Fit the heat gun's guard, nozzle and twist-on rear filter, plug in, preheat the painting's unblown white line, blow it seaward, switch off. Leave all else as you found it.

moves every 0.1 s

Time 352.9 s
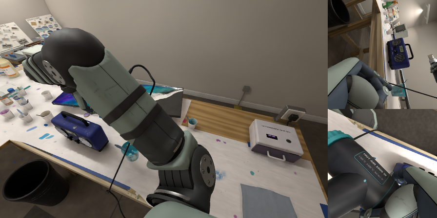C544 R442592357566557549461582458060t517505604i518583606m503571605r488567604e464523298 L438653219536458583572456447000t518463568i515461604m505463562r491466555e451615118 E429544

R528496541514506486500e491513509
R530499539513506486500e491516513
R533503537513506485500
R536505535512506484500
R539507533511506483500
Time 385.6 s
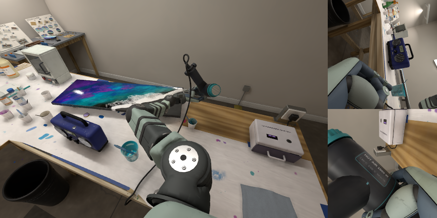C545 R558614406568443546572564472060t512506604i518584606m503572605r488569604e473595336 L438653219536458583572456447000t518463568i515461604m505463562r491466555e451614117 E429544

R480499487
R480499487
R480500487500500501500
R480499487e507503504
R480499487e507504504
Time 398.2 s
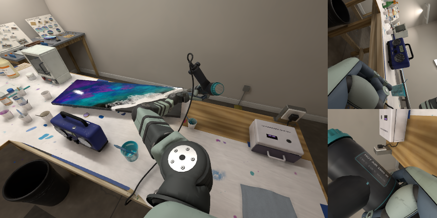C545 R564615410568443546572564472060t512506604i518584606m503572605r488569604e478597338 L438653219536458584572456447000t518463568i515461604m505463562r491466555e450614117 E429544

hold
R491499492
R483499488
R478499486
R478499486
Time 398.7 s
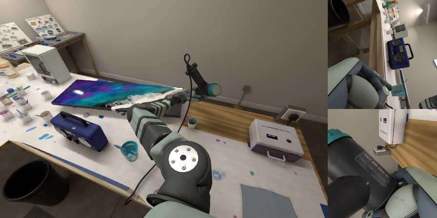C545 R559614407568444546572564472060t512506604i518584606m503572605r488569604e473595336 L438653219536458583572456447000t518463568i515461604m505463562r491466555e450614117 E429544

R480499486
R480499486
R480499487e507503504
R480499487e507504504
R480499487e506504503
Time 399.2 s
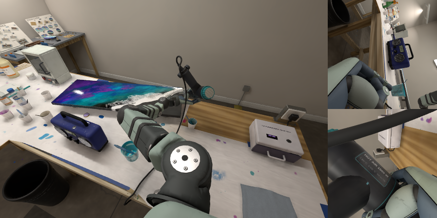C544 R549614401568444546572564472060t512506604i518584606m503572605r488569604e466592331 L438653219536458583572456447000t518463568i515461604m505463562r491466555e450614117 E429544

R479499487e505505502
R479499487e505504503
R480499487e505504503
R480498487e505504503
R480499486e504504502
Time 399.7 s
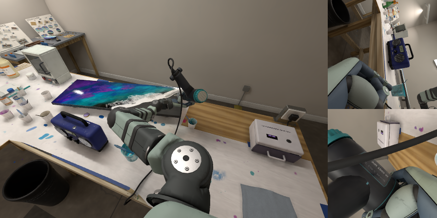C544 R540614396568443546572564472060t512506604i518584606m503572605r488569604e459590326 L438653219536458583572456447000t518463568i515461604m505463562r491466555e451614117 E429544

R480499487e504505502
R479499487e504503503
R479499487e504503503
R480499487e504503503
R480498488e505502504
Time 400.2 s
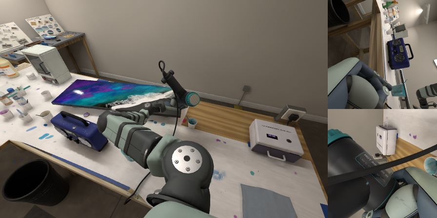C544 R530614390569444546572564472060t512506604i518584606m503572605r488569604e453589320 L438653219536458583572456447000t518463568i515461604m505463562r491466555e451614118 E429544

R481495489e504500504
R488477493e504487507
R496458499498499500500e504476510 Le501502501
R504446507495499498500e507472513
R508449512490498496500e511481517
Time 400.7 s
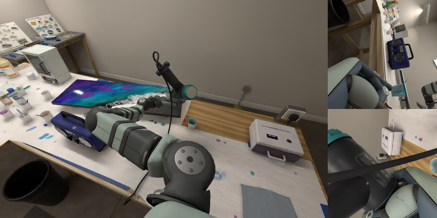C544 R526601389567444549573562470060t512506604i518584606m503572605r488569604e450579316 L438653219536458583572456447000t518463568i515461604m505463562r491466555e451615118 E429544

R511449518487497494500e514485520 Le503502500
R511451520486497493500e515487522
R511449521486497493500e516487522
R511455519486497494500e518489524
R505470511492498496500e517493522
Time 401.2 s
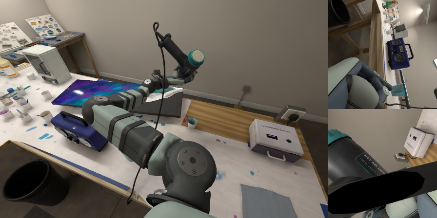C544 R533575400558451565581544461060t511506604i519583606m503572605r488569604e451569317 L438652219536458583572456447000t518463568i515461604m505463562r491466555e451614117 E429544

R500489502e515500520
Re514501520
hold
hold
R498499499
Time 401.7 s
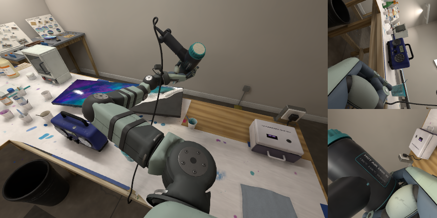C544 R534573401557451566582542461060t511506604i519583606m503572605r488569604e451569318 L438653219536458584572456447000t518463568i515461604m505463562r491466555e451615117 E429544

hold
hold
R497498498
hold
hold
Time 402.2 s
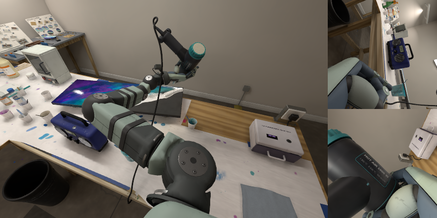C544 R534573401557451566582542461060t511506604i519583606m503572605r488569604e451569318 L438653219536458583572456447000t518463568i515461604m505463562r491466555e451615117 E429544

hold
hold
R492517492504501503500
R486535485509502506500
R483544482512502507500
R484543482513502507500
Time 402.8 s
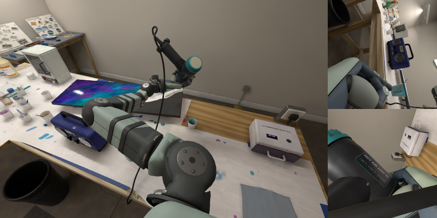C544 R530584396561448559578551464060t511506604i519583606m503572605r488569604e450573316 L438653219536458584572456447000t518463568i515461604m505463562r491466555e451615117 E429544

R485544481512503507500
R486543482511503506500
R488543486509502505500
R492542491506501504500
R496535495
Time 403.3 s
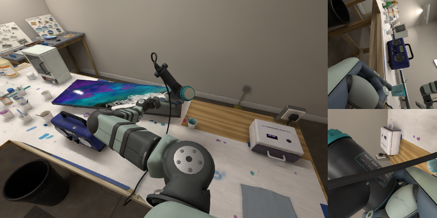C544 R524607389568444547572563472060t512506604i518584606m503572605r488569604e450584316 L438653219536458583572456447000t518463568i515461604m505463562r491466555e451615118 E429544

R499526498
R506513503
R513504507
R517498509
R517498509
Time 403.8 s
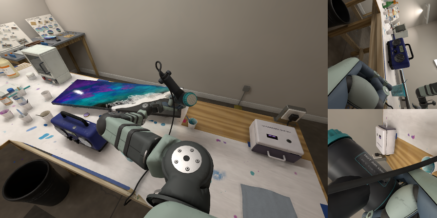C544 R529615391568444547572564472060t512506604i518584606m503572605r488569604e454590320 L438653219536458583572456447000t518463568i515461604m505463562r491466555e451615117 E429544

R516499510
R516499509
R516499509
R517499509
R516499509
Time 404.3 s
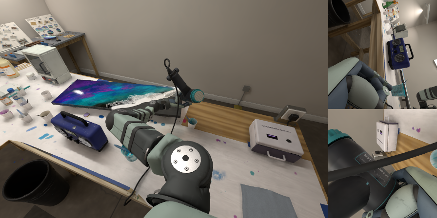C544 R538615397568444547572564472060t512506604i518583606m503572605r488569604e459592326 L438653219536458584572456447000t518463568i515461604m505463562r491466555e451615117 E429544

R516498509
R516499508
R516499508
R516499508
R517498508
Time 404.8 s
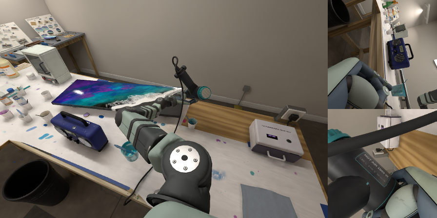C544 R547615403568444547572564472060t512506604i518584606m503572605r488569604e465594331 L438653219536458583572456447000t518463568i515461604m505463562r491466555e451615117 E429544

R517499508
R516499508
R516499508
R517499507
R517499507
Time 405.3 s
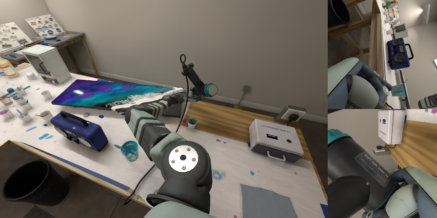C545 R557615408568444547572564472060t512506604i518584606m503572605r488569604e473596335 L438653219536458584572456447000t518463568i515461604m505463562r491466555e451614117 E429544

R515499506500500501500
R509499503
hold
hold
hold
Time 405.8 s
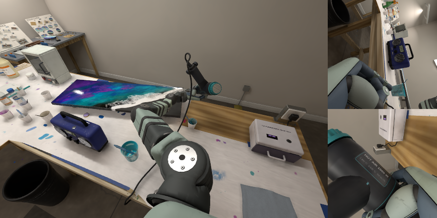C545 R561615411568444547572564472060t512506604i518584606m503572605r488569604e477597337 L438653219536458584572456447000t518463568i515461604m505463562r491466555e451614117 E429544

hold
hold
R500500497
hold
hold
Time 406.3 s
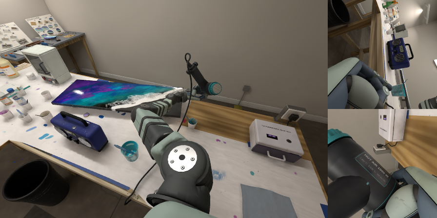C545 R562615411568444547572564472060t512506604i518584606m503572605r488569604e477597338 L438653219536458583572456447000t518463568i515461604m505463562r491466555e451614117 E429544

hold
hold
R490498493
R483498489
R478499487
R479499487e509507503
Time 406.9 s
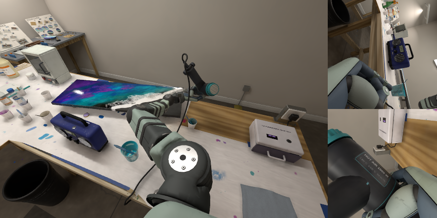C545 R557615408568444547572564472060t512506604i518584606m503572605r488569604e473596335 L438653219536458583572456447000t518463568i515461604m505463562r491466555e451614117 E429544

R479499488e510506504
R480499489e509506504
R480499489e507506503
R480499488e507506503
R479498488e507505503
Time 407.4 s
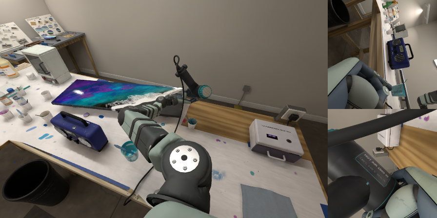C545 R547615404568444547572564472060t512506604i518584606m503572605r488569604e466594331 L438653219536458583572456447000t518463568i515461604m505463562r491466555e451615117 E429544

R480499488e507506503
R480499488e506506503
R480499487e505505503
R480499487e505504503
R481498487500500500500e505504503
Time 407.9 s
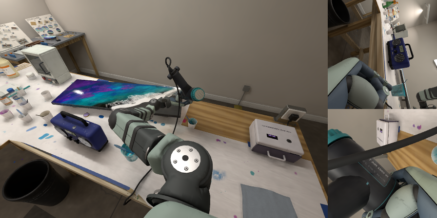C544 R537614399568444547572564472060t512506604i518584606m503572605r488569604e460592326 L438653219536458583572456447000t518463568i515461604m505463562r491466555e451614117 E429544

R480499487e506504504
R480499487
R480499487
R480499488
R480499488
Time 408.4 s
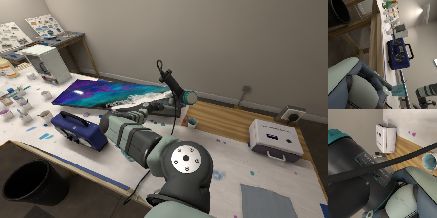C544 R528615393568444547572564472060t512506604i518583606m503572605r488569604e455591320 L438653219536458583572456447000t518463568i515461604m505463562r491466555e451615117 E429544

R483499489
R495499496
R509499505
R517499510
R518499511
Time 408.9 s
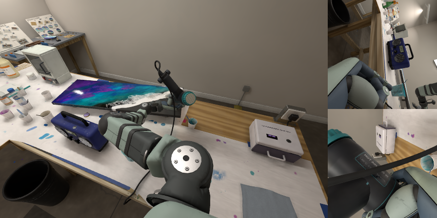C544 R528615393568444547572564472060t512506604i518583606m503572605r488569604e455591321 L438653219536458583572456447000t518463568i515461604m505463562r491466555e451615118 E429544

R517499509
R516498508
R516498508
R517498509
R517499509
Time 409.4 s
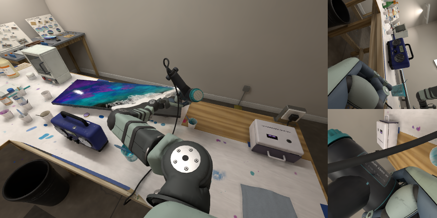C544 R538615399568443546572563472060t512506604i518583606m503572605r488569604e460592326 L438653219536458583572456447000t518463568i515461604m505463562r491466555e451615117 E429544

R517499509
R516499508
R516499508
R516499508
R517499508
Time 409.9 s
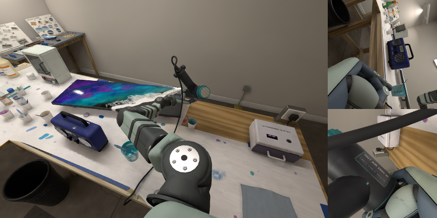C544 R547615404568443547572563472060t512506604i518583606m503572605r488569604e467594331 L438653219536458584572456447000t518463568i515461604m505463562r491466555e451615117 E429544

R517499508
R517499508
R516499507
R516499507
R516499507500500501500
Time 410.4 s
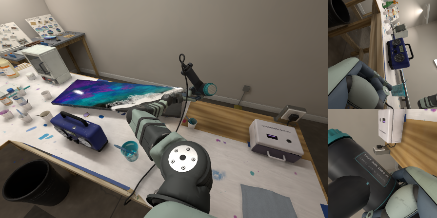C545 R556615410568443546572563472060t512506604i518584606m503572605r488569604e474597336 L438653219536458583572456447000t518463568i515461604m505463562r491466555e451615117 E429544

R515499506
R502499498
R488499490
R479499486
R479498485
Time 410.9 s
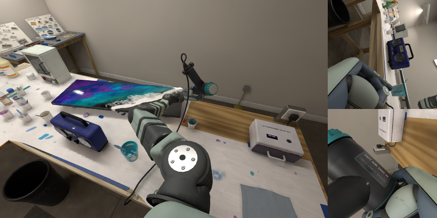C545 R556615410568443546572564472060t512506604i518584606m503572605r488569604e473596335 L438653218536458584572456447000t518463568i515461604m505463562r491466555e451615117 E429544

R480499486
R481500487
R481500488
R481499487
R480499487
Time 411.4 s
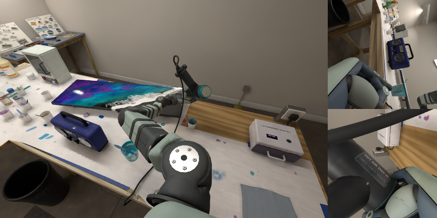C545 R547615404568443547572564472060t512506604i518584606m503572605r488569604e466594331 L438653219536458583572456447000t518463568i515461604m505463562r491466555e451615117 E429544

R480499487
R480499487
R481498487e507503505
R481498487e507503505
R481499487e505504503
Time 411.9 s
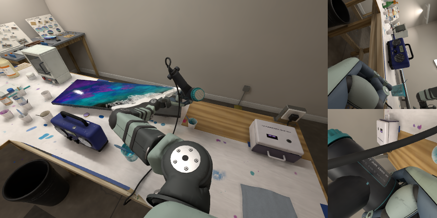C544 R537614399568443546572564472060t512506604i518584606m503572605r488569604e460592326 L438653219536458583572456447000t518463568i515461604m505463562r491466555e451615117 E429544

R480499487e505504503
R479499487e505504503
R480499487e505503504
R480499488
R481499488
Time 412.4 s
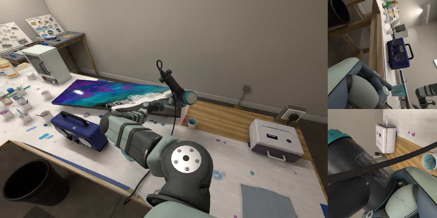C544 R528614393568444546572564472060t512506604i518583606m503572605r488569604e455590321 L438653219536458583572456447000t518463568i515461604m505463562r491466555e451615117 E429544

R482499488
R488499492
hold
hold
hold
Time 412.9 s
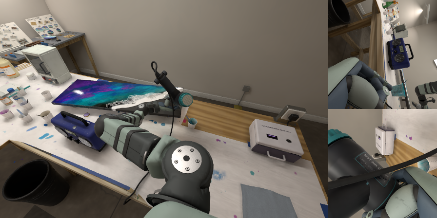C544 R523614390568444546572564472060t512506604i518583606m503572605r488569604e452590318 L438653219536458583572456447000t518463568i515461604m505463562r491466555e451615118 E429544

R506499504
R513499507
R517499509
R517499510
R516498510
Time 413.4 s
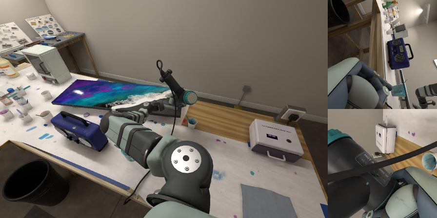C544 R530615394568444546572564472060t512506604i518583606m503572605r488569604e456591322 L438653219536458583572456447000t518463568i515461604m505463562r491466555e451615117 E429544

R516498509
R516499508
R517499508
R517499509
R516499509
